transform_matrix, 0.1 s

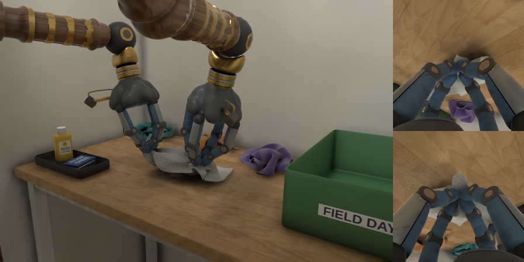R 456 -108 88, 0 26 -97, -1 97 26, 4, tips 0 -12 178, 15 2 179, 5 12 178, -15 0 179. L 455 58 89, 0 -26 -97, 0 97 -26, 4, tips 0 7 177, 5 -6 178, -1 -17 172, -18 -4 178. Base. Camera -181 -481 339, 83 50 -25, 52 -86 0
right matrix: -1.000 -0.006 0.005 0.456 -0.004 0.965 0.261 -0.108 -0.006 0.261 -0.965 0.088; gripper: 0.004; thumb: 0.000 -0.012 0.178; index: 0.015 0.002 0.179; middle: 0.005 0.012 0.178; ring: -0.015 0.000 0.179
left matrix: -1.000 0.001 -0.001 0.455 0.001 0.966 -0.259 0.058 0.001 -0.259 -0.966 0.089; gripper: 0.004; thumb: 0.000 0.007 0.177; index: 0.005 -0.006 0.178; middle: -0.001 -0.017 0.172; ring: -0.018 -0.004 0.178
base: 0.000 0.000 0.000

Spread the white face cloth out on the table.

right matrix: -1.000 -0.004 0.006 0.437 -0.002 0.965 0.261 -0.108 -0.007 0.261 -0.965 0.078; gripper: 0.000; thumb: 0.000 0.011 0.163; index: -0.019 0.000 0.155; middle: 0.000 -0.019 0.155; ring: 0.019 0.000 0.154
left matrix: -1.000 0.000 -0.001 0.435 0.000 0.965 -0.260 0.059 0.001 -0.260 -0.965 0.077; gripper: 0.000; thumb: 0.000 -0.013 0.163; index: -0.028 0.000 0.153; middle: 0.000 -0.001 0.161; ring: 0.014 0.000 0.156
